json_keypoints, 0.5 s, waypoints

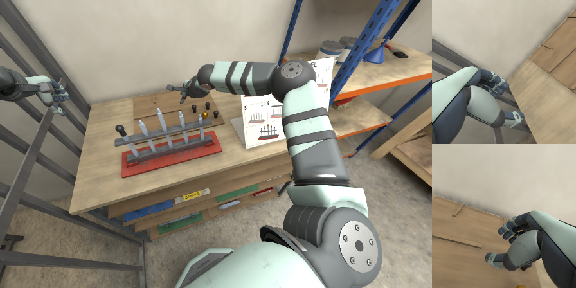R 713 -217 139, 38 33 -87, 84 -51 17, 37, tips 13 14 104, 18 64 106, 4 65 105, -10 65 102. L 672 147 272, 14 -8 -99, -97 20 -15, 46, tips 13 -10 104, 18 -68 105, 3 -68 105, -11 -69 102. Base. Head -30 52. Camera 121 -39 576, 54 -31 -78, -50 -86 0
{"right": {"points": [667.9, -256.3, 242.8, 689.0, -202.4, 133.8, 737.3, -231.9, 143.7], "thumb": [12.9, 14.4, 104.3], "index": [17.9, 64.2, 105.8], "middle": [3.7, 64.8, 105.4], "ring": [-10.3, 65.3, 102.2]}, "left": {"points": [655.5, 156.8, 390.6, 640.3, 153.4, 267.2, 703.7, 140.0, 277.1], "thumb": [12.5, -9.9, 104.4], "index": [17.9, -67.9, 105.4], "middle": [3.0, -68.4, 105.2], "ring": [-10.8, -68.5, 102.5]}, "base": [0.0, 0.0, 0.000], "head": [-0.527, 0.899]}

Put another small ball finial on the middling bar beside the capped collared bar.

{"right": {"points": [693.5, -334.4, 200.1, 712.0, -271.9, 95.3, 760.5, -302.0, 101.7], "thumb": [12.9, 14.1, 104.3], "index": [17.9, 64.4, 105.8], "middle": [3.7, 64.8, 105.3], "ring": [-10.2, 64.8, 102.2]}, "left": {"points": [655.9, 156.4, 390.3, 640.6, 153.1, 266.9, 704.1, 139.7, 276.9], "thumb": [12.6, -10.0, 104.4], "index": [17.9, -68.1, 105.4], "middle": [3.1, -68.4, 105.2], "ring": [-10.8, -69.5, 102.5]}}
